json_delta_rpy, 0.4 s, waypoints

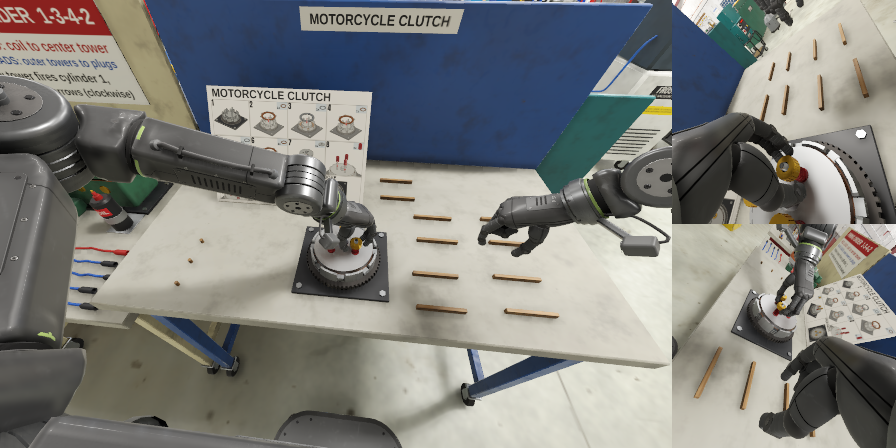R 425 -252 152, 0 0 -100, 34 94 0, 27, tips 13 12 105, 12 66 105, 5 37 62, -8 34 55, -18 33 50. L 448 1 96, -1 2 -100, -54 84 2, 31, tips 13 -18 104, 20 -61 106, 5 -61 105, -9 -33 55, -18 -33 50. Base. Camera 131 7 508, 66 7 -75, 10 -99 0

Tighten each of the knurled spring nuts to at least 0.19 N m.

{"right": {"position": {"x": 0.1, "y": 0.7, "z": 0.4}, "rotation": {"roll": -0.1, "pitch": 0.2, "yaw": -0.7}, "thumb": {"thumb_x": -0.2, "thumb_y": -0.2, "thumb_z": 0.0}, "index": {"index_x": -0.1, "index_y": 0.2, "index_z": 0.0}, "middle": {"middle_x": 0.2, "middle_y": 0.0, "middle_z": -0.8}, "ring": {"ring_x": 0.7, "ring_y": 0.0, "ring_z": -0.1}, "little": {"little_x": 0.3, "little_y": -0.8, "little_z": 0.0}}, "left": {"position": {"x": 1.4, "y": 35.3, "z": 25.0}, "rotation": {"roll": -0.9, "pitch": -0.4, "yaw": 15.0}, "thumb": {"thumb_x": -0.2, "thumb_y": 0.0, "thumb_z": 0.0}, "index": {"index_x": 0.0, "index_y": -0.1, "index_z": 0.0}, "middle": {"middle_x": -0.1, "middle_y": 0.8, "middle_z": 0.7}, "ring": {"ring_x": 0.9, "ring_y": -0.1, "ring_z": -0.6}, "little": {"little_x": 0.2, "little_y": 0.0, "little_z": 0.2}}, "base": {"forward": 0.1, "left": 0.0, "turn_left": 0.0}}
